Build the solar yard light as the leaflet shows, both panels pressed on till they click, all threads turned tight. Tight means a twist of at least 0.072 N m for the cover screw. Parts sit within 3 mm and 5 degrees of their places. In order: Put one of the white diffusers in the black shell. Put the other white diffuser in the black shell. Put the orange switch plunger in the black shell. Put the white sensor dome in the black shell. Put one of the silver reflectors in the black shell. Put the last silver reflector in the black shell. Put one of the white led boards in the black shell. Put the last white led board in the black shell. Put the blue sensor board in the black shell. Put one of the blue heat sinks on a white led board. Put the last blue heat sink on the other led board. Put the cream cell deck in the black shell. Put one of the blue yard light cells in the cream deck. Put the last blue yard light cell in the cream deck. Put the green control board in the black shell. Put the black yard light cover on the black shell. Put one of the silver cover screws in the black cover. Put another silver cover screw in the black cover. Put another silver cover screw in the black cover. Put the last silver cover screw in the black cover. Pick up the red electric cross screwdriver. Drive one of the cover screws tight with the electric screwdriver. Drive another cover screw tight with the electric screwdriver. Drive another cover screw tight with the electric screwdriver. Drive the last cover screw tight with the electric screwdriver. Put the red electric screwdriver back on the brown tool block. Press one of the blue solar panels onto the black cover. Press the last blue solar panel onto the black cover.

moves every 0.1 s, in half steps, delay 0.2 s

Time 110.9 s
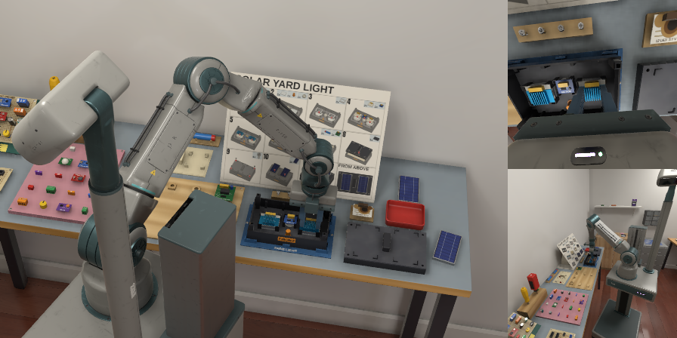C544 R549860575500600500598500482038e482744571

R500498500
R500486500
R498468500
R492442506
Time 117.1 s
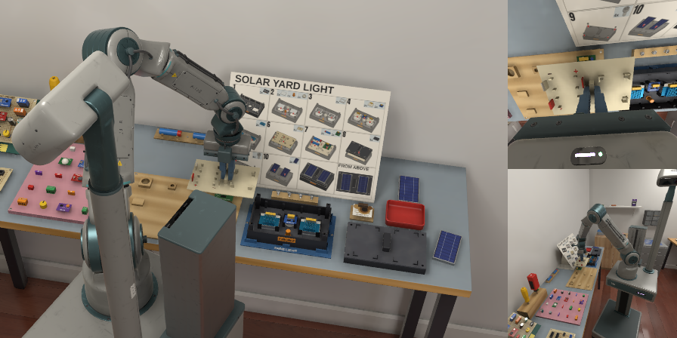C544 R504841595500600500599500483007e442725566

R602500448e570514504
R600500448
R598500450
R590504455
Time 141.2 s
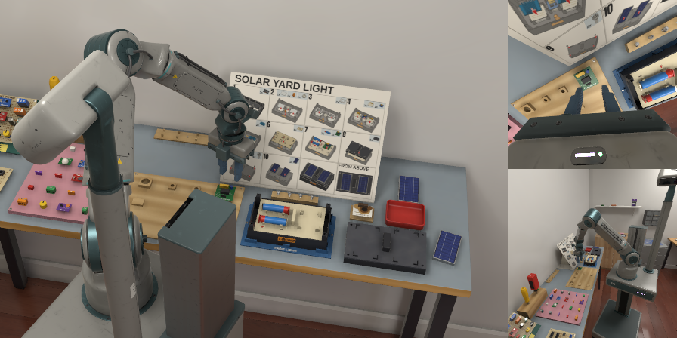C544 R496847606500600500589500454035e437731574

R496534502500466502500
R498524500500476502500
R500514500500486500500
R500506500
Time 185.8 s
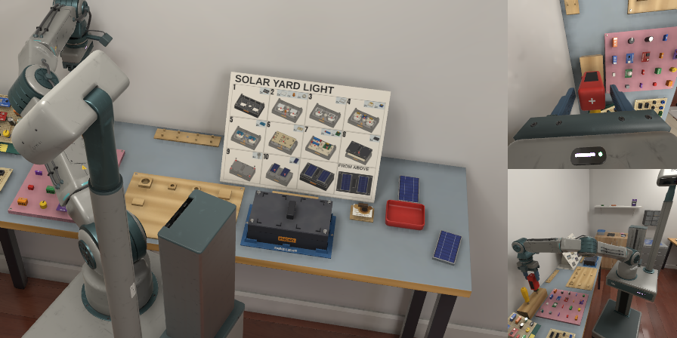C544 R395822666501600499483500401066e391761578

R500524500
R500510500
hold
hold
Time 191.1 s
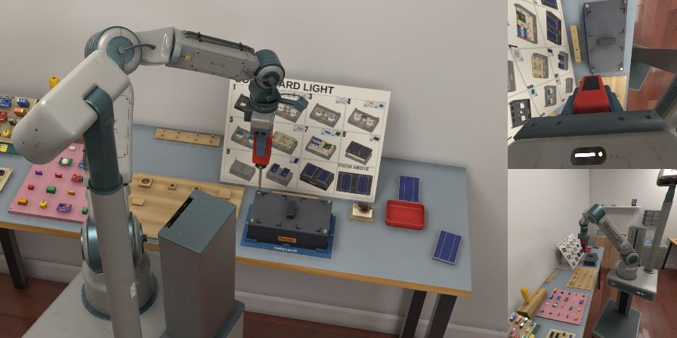C544 R517812595500600500483500402042e438725567

hold
hold
hold
hold
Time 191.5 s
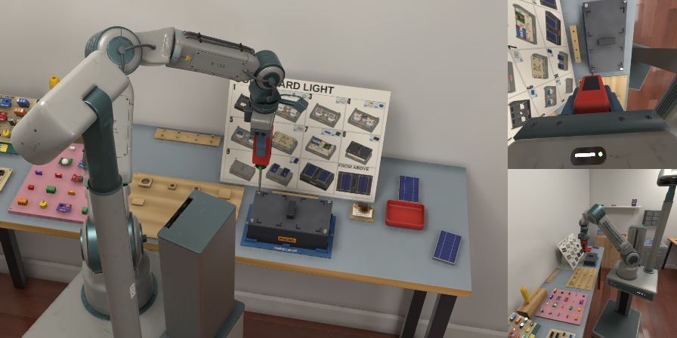C544 R517812595500600500482500402042e438725567

hold
hold
hold
hold
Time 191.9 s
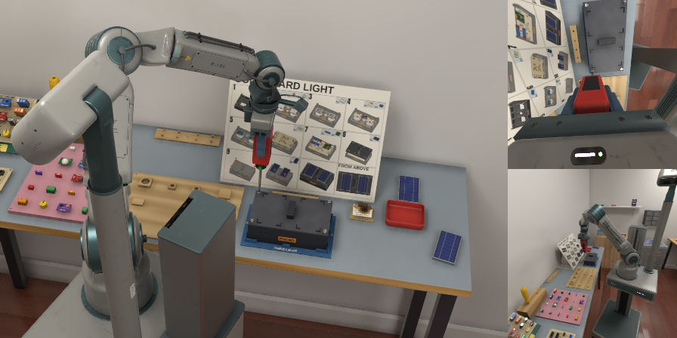C544 R517812595500600500482500402042e438725567

hold
hold
R502510500
R502510500500502500500
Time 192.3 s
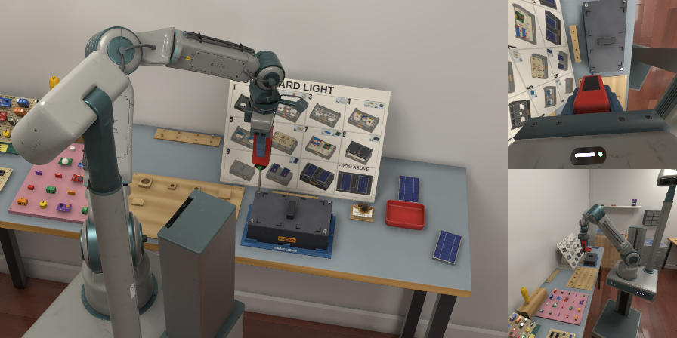C544 R517812595500600500482500402042e438725567

R500508500
hold
hold
R500510500
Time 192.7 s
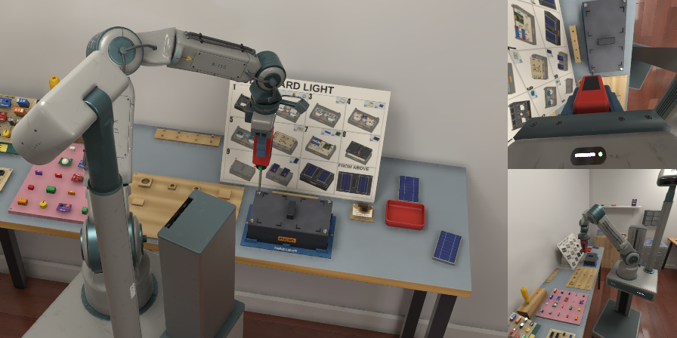C544 R517812595500600500482500402042e439725567

hold
hold
hold
hold
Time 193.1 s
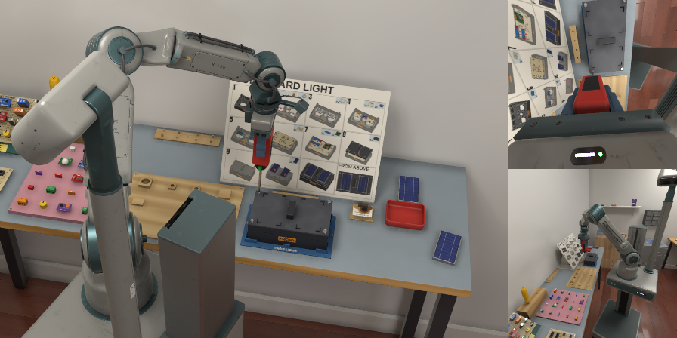C544 R517813595500600500482500402042e439725567

hold
hold
hold
R500510500
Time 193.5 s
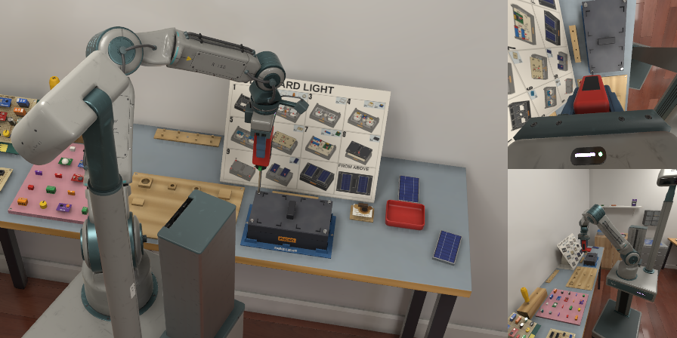C544 R517813595500600500482500402042e439725567

hold
hold
hold
R502498502500502500500
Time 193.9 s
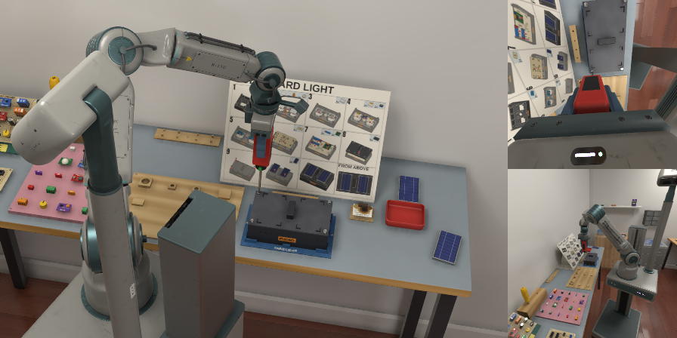C544 R517813595500600501483501401042e439725567

hold
hold
hold
R500498500
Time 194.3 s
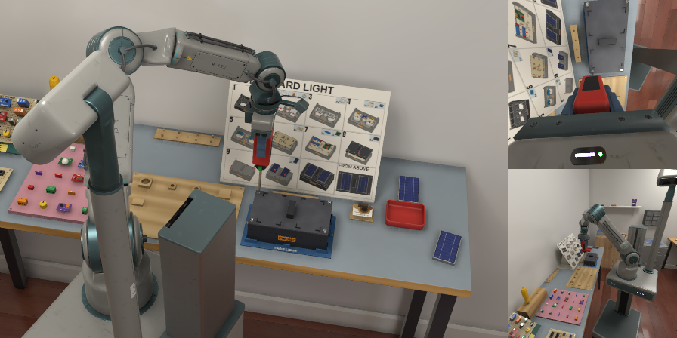C544 R517813595499600500484500401042e439725567

R500498500500500500500
R500498500500494500500
R500498502500490500500
R500494500
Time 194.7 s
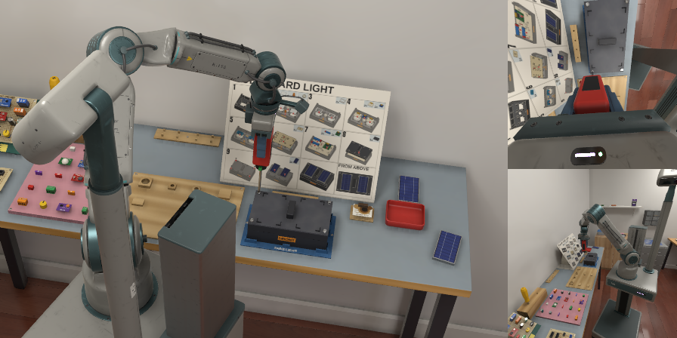C544 R517813595499600500484500401042e439725567

R500490500
R500488500502504498500
R498488500502508498500
R498490500500510500500
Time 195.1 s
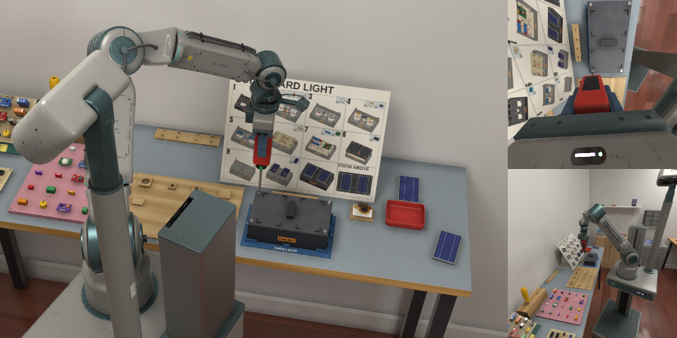C544 R517812595500600500488500401042e439724566

R498492498500508500500
hold
R500496500
hold
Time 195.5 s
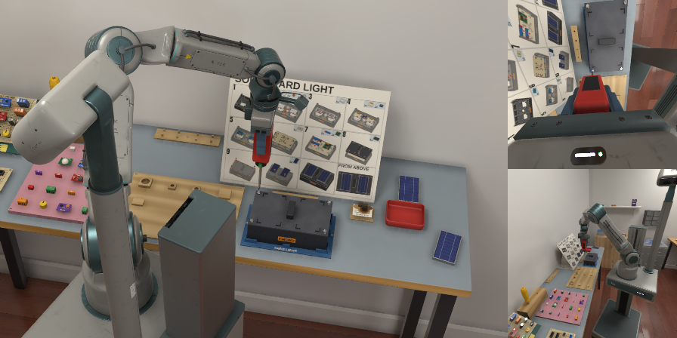C544 R517810595500600501482501402042e438724566

hold
R500500498
R500504498
R502508498
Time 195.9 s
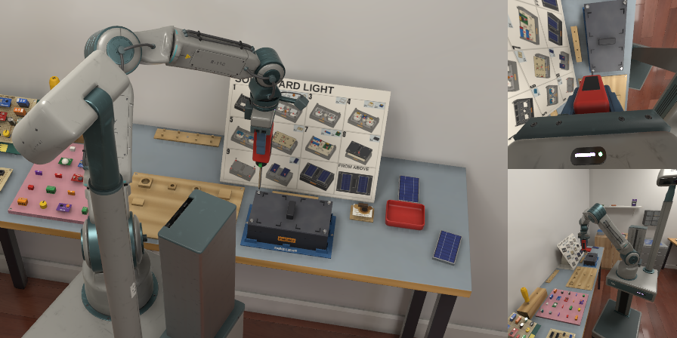C544 R517810595500600501482501402042e438724566

R502510498
R500510498
R498510498
R498512498
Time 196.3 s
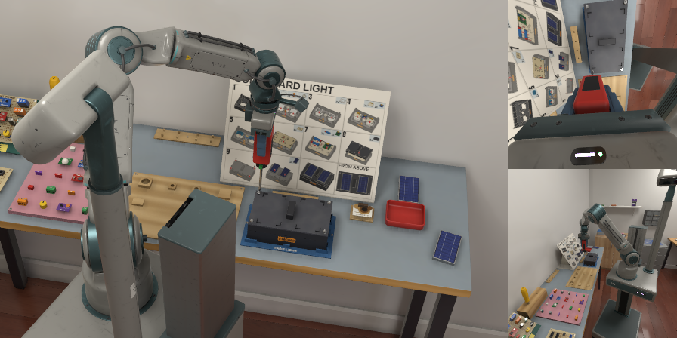C544 R517812595500600501482501402042e439724566

hold
hold
R502508500498502498500
R500508500
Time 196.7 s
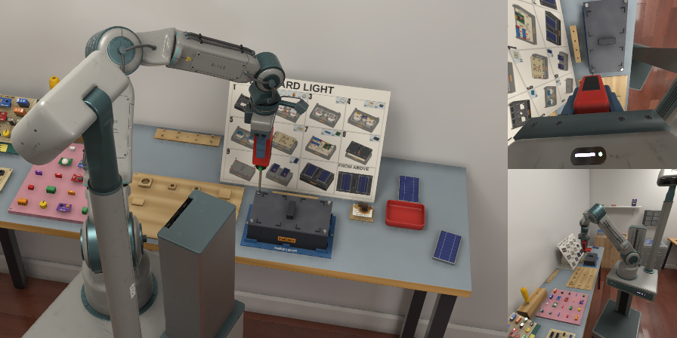C544 R517813594500600501482501402042e439724567

hold
R500508500
hold
hold
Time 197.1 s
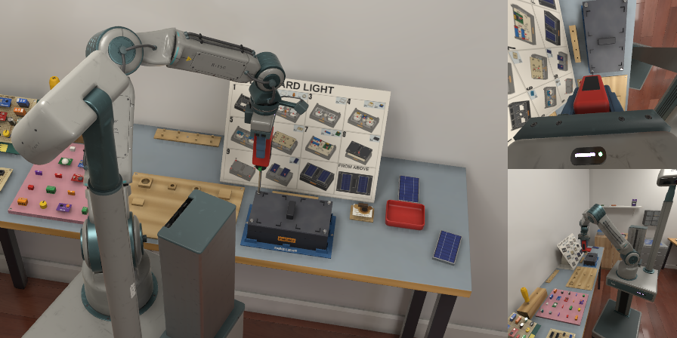C544 R517813594500600500482500402042e439725567

hold
R502510500
R500498500500500500500
hold
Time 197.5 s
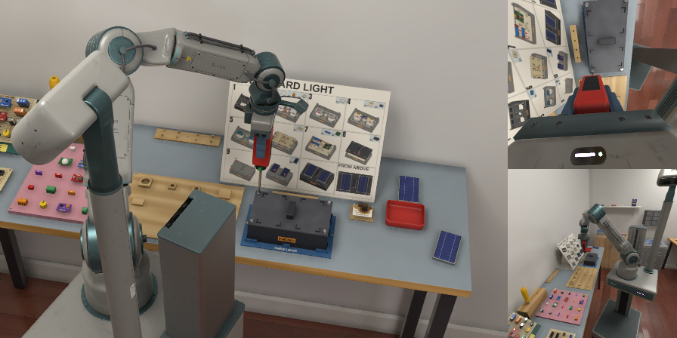C544 R517813594500600500484500401042e439725567

hold
hold
hold
R500498500500498500500
R500498500500494500500
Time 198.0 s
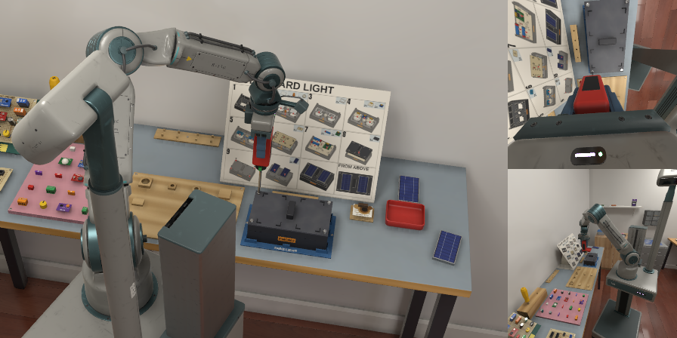C544 R517813594500600500484500401042e439724566

R500494500500494500500
R502490500500496500500
R512484498
R528482495
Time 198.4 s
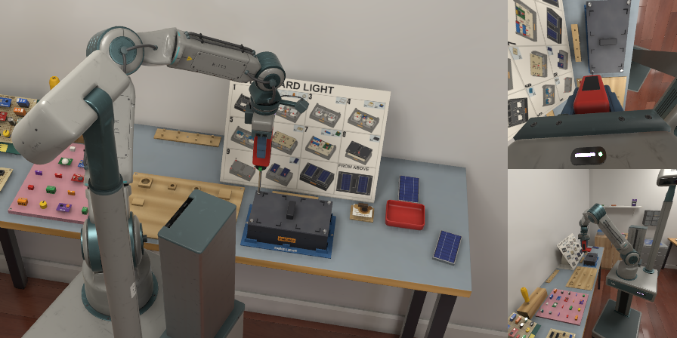C544 R517812595500600500487500401042e439724566

R558486490500502500500
R585494483500504500500
R603498480500504500500
R609498480500506498500
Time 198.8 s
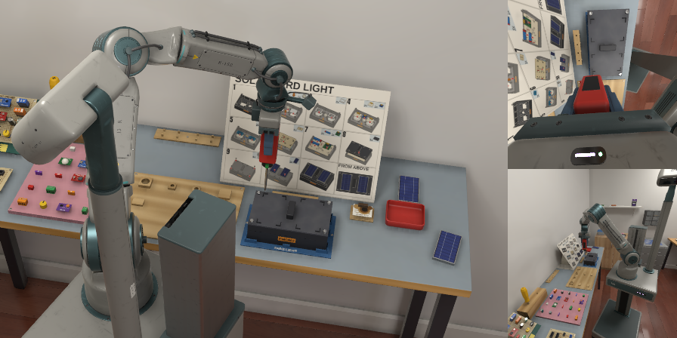C544 R525810593500600500487500401042e448726568

R607498480e587540517
R601498480500504500500e584542511
R588498485502504500500
R570498488502504498500
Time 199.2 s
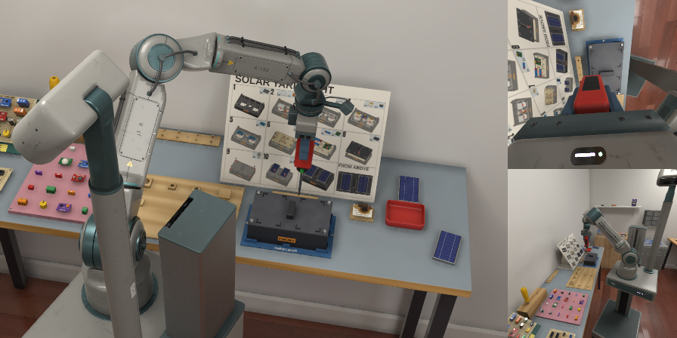C544 R548810589500600499484499401042e466734571

R546496490
R528496495500502500500
R514498498
hold
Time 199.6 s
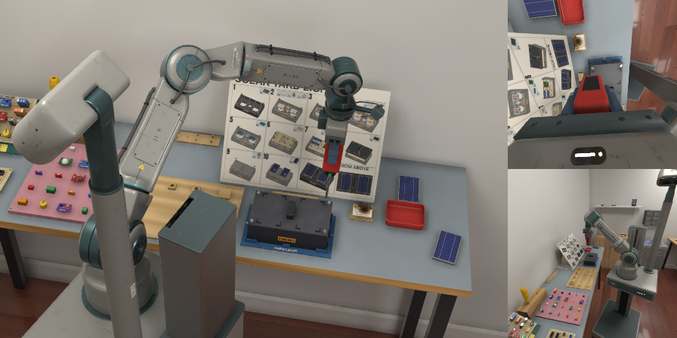C544 R561810587500600500481500402042e476739570

hold
hold
hold
hold
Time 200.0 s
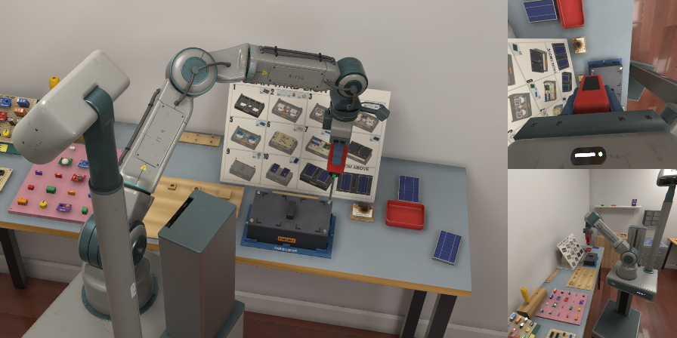C544 R562810587500600500481500402042e476739570

R500502498
R500508498
R500512498
R500512500
R498512500
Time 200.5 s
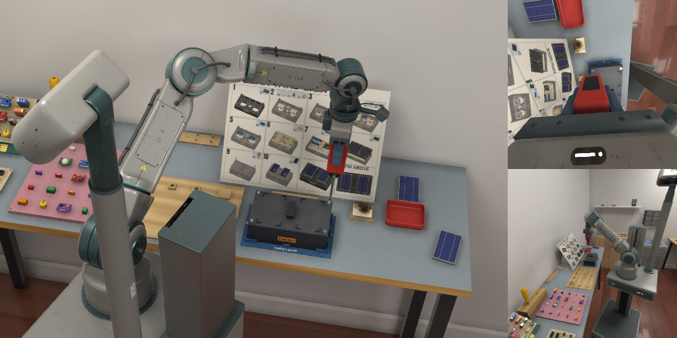C544 R562811586500600500481500402042e477739571

R500514500500500498500
hold
hold
hold
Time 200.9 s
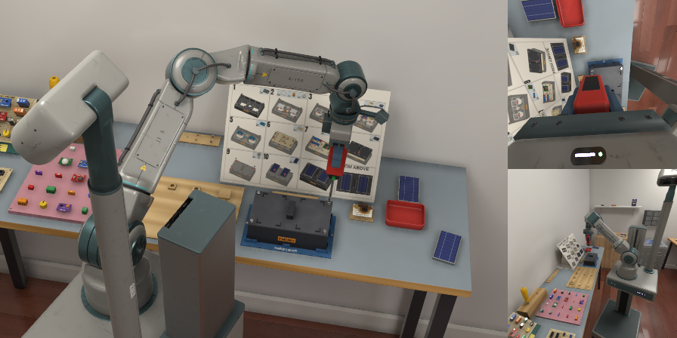C544 R562812586500600501481500402042e477740571

R500512500
hold
hold
hold
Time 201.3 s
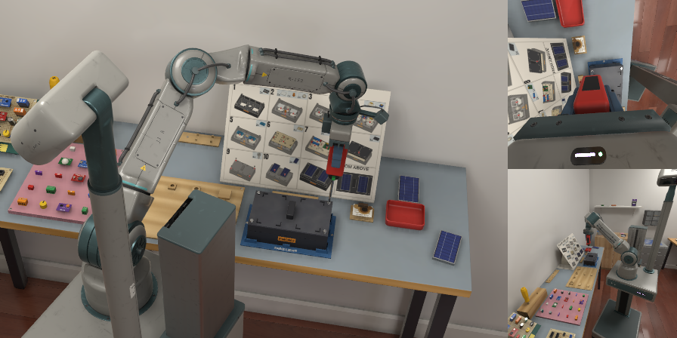C544 R562812586500600501481500402042e477739571

hold
hold
hold
hold
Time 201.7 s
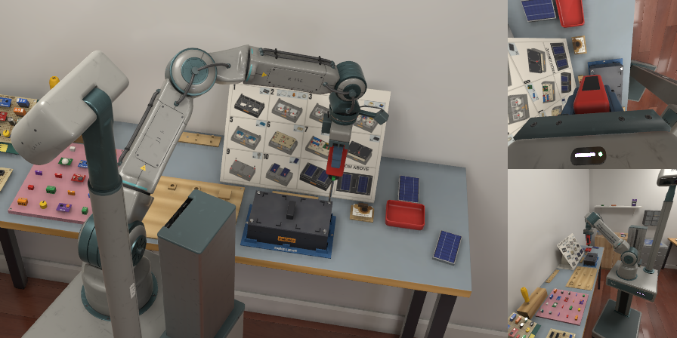C544 R562812586500600501481500402042e477740571

R502512500
hold
R502512500500502498500
hold
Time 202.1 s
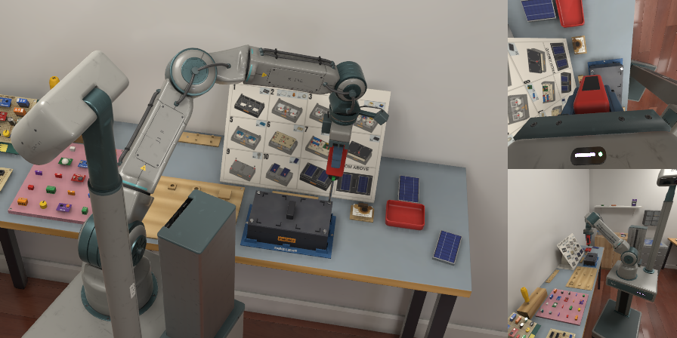C544 R562812586499600501481500402042e477740571

hold
hold
hold
hold
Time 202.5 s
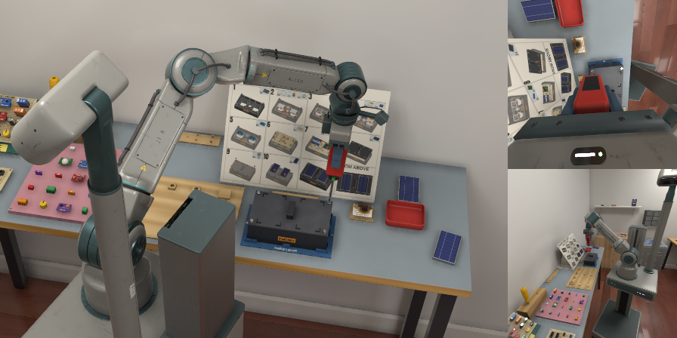C544 R562812586499600501480501402042e477740571

hold
R500512502
hold
hold
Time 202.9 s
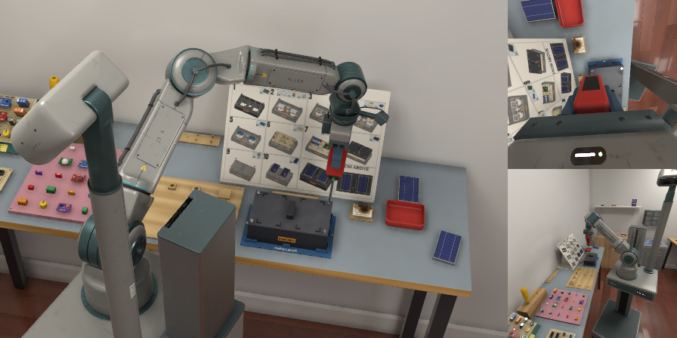C544 R562813586499600501480501402042e477740571

hold
R502512500500502500500
hold
hold
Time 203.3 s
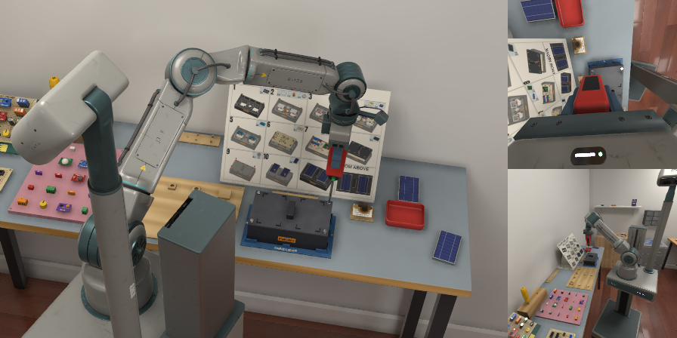C544 R562813586500600501480500402042e477740571

hold
hold
R500512502
hold
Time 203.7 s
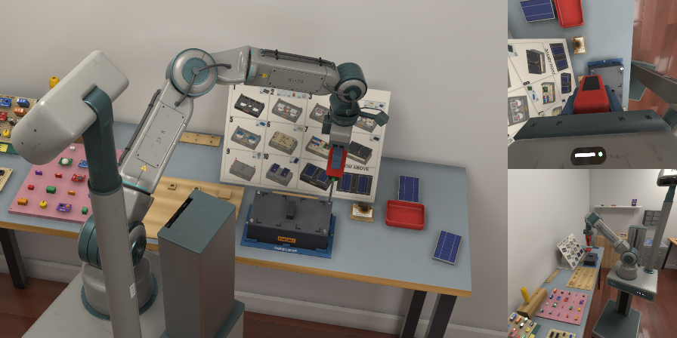C544 R562813586499600501480501402042e477740571

hold
hold
R502500502500500500500
hold
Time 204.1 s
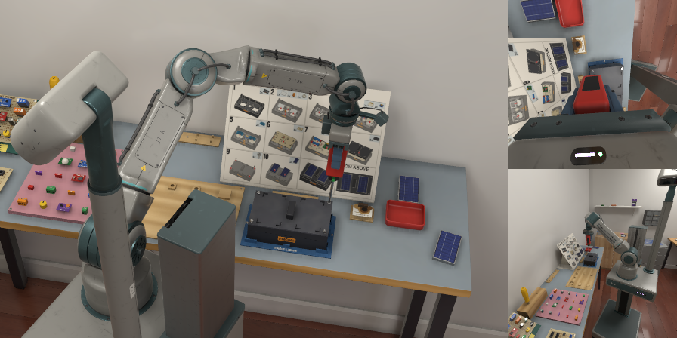C544 R562813586500600501481501402042e477740571

R502500500
hold
hold
hold
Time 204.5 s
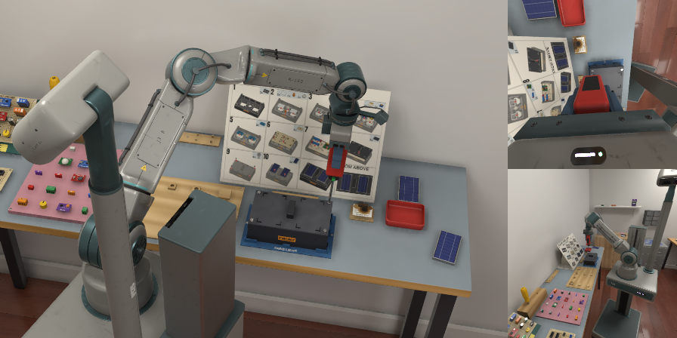C544 R562813586500600501483501402042e477739570

R500500500500498500500
R500498500500492500500
R500496500
R500490498
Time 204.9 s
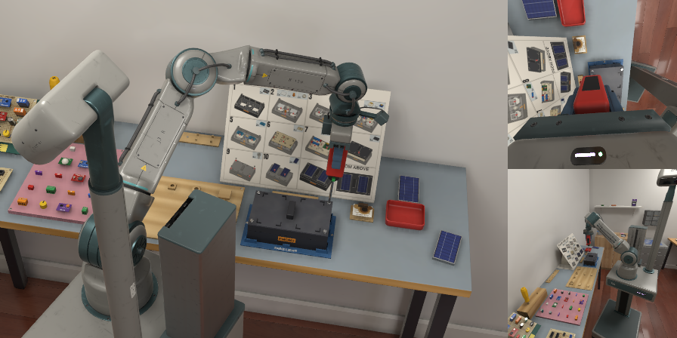C544 R562813586499600501486500401042e477739570

R500484492
R497482480500500498500
R492488456498502498500
R488494434498504500500
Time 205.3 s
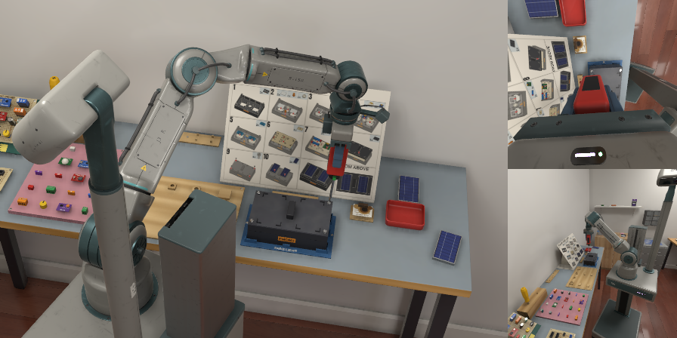C544 R562811584500600501486501401042e476738569

R485496422500506502500
R485498424
R488498434500504500500
R490498448e492486490
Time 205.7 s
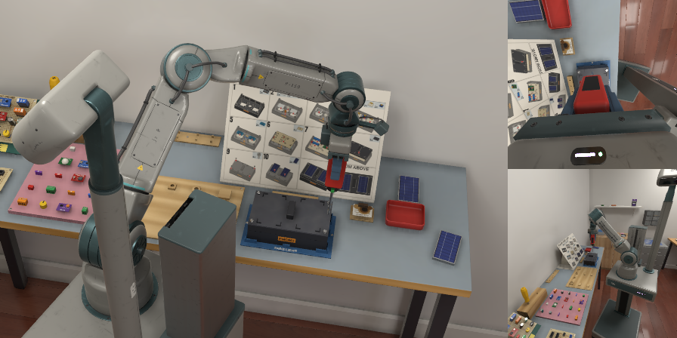C544 R560810570500600501482500402042e474732565

R493498464498502500500
R495498478498502500500
R498498490500502500500
hold
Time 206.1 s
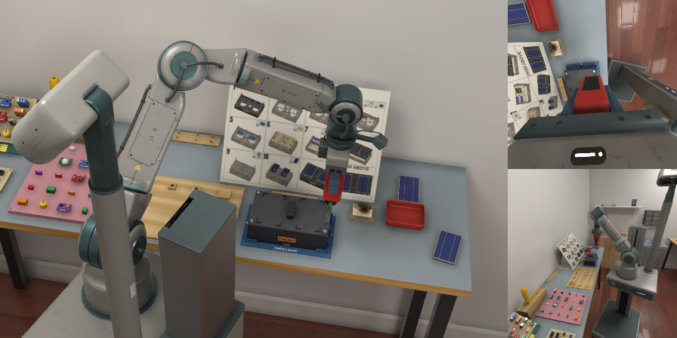C544 R558810561500600500480500402042e473729563

hold
hold
R498500500
R498506500
R498510500
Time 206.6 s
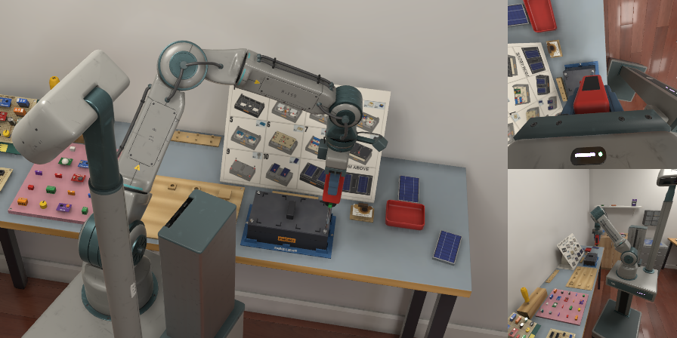C544 R558810561500600500480500402042e473729563

R500512498
R500512498
R500514500
hold
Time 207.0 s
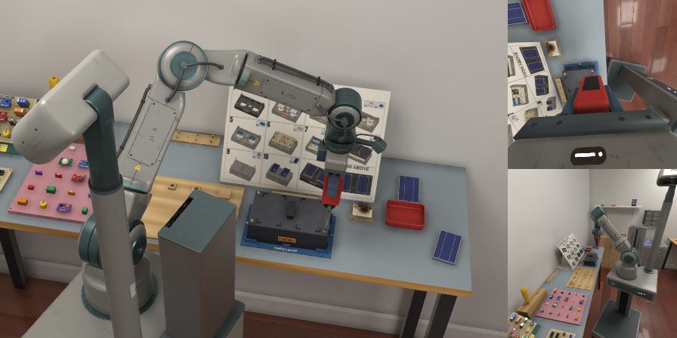C544 R558812561499600501480500402042e473730563

R500512502
hold
R500510502
hold
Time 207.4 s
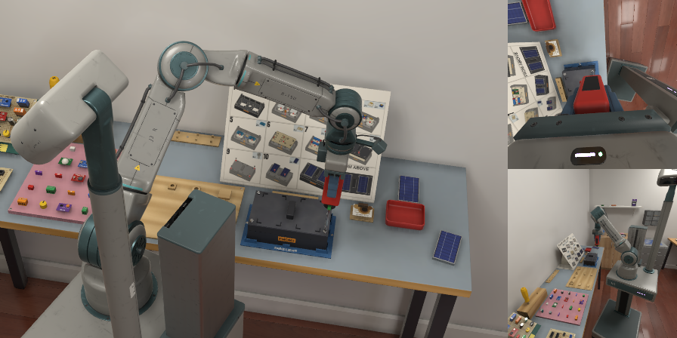C544 R558812561499600500480500402042e473730563

hold
hold
R500510500
hold
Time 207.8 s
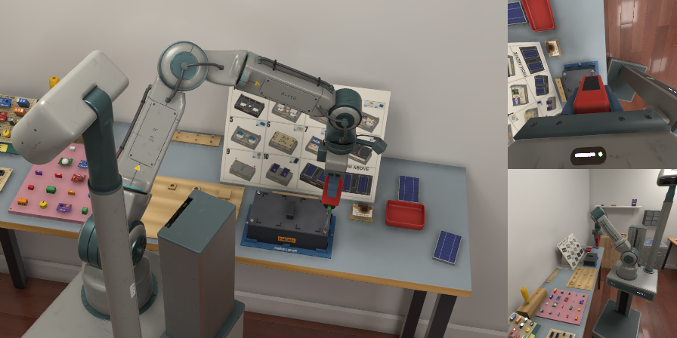C544 R558812561499600500480500402042e473730563

hold
R500510502
hold
R500512502500502498500
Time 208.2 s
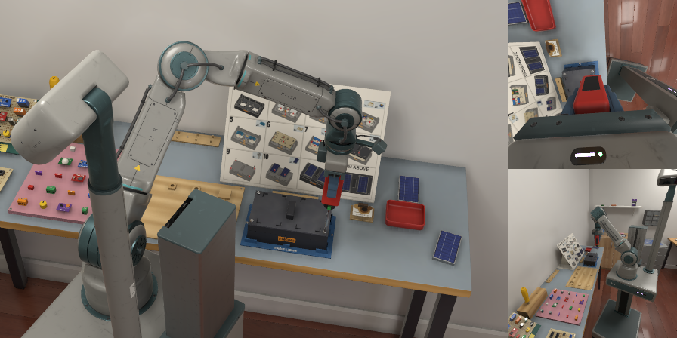C544 R558812561499600501480500402042e473730563

hold
R500510500
hold
hold
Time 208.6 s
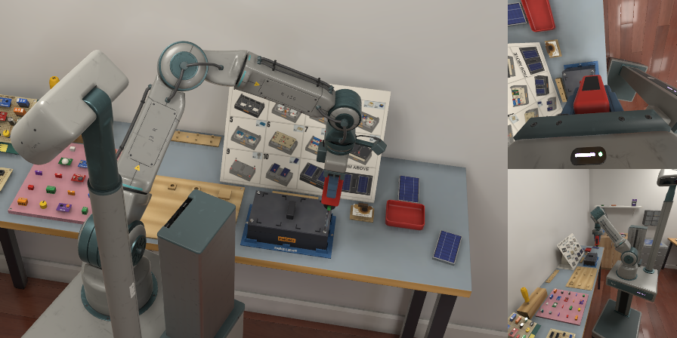C544 R558812561500600500479500402042e473730563

R502510502
R502510502498500500500
hold
hold
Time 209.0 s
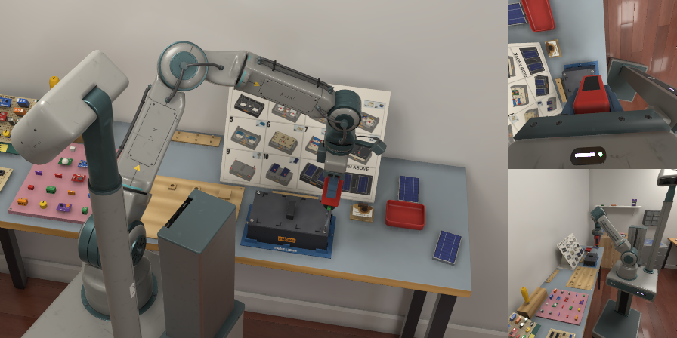C544 R558812561500600501479500402042e473730563

R500510500
hold
hold
R500510500500502498500
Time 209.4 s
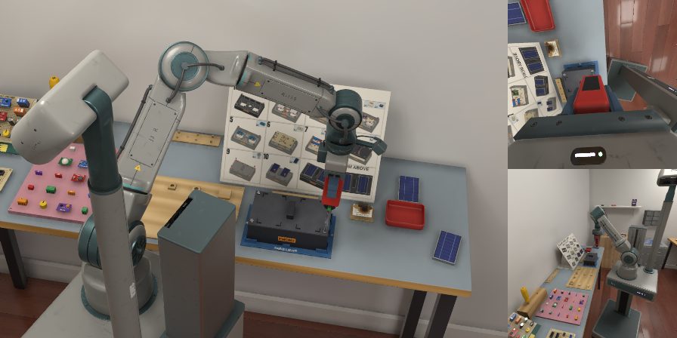C544 R558813561499600500479500402042e473730563

hold
R500512502
hold
hold
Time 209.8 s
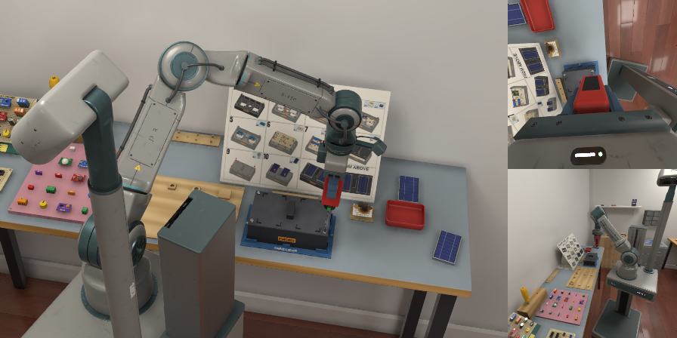C544 R558813561500600501479501402042e473730563

hold
hold
hold
R502498502500500500500
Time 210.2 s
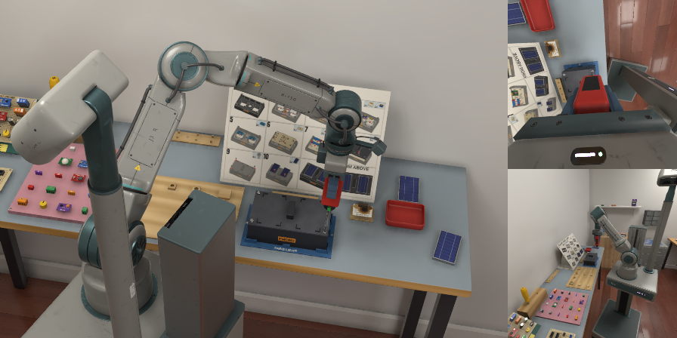C544 R558813561500600501480501402042e473730563

hold
hold
R500500500
hold
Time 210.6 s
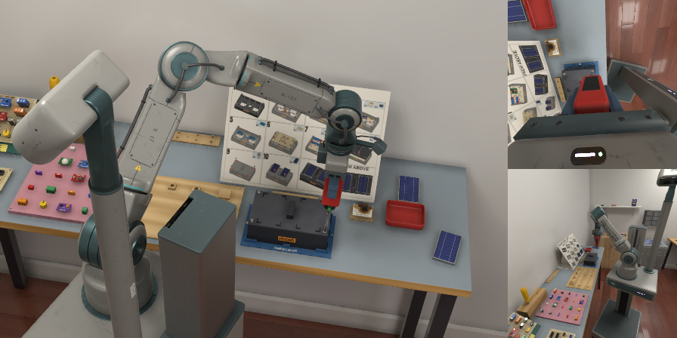C544 R558813561499600500482500402042e473730563

R500498500500504500500
R500498500500498500500
R500498500500492500500
R500494500
R498490500
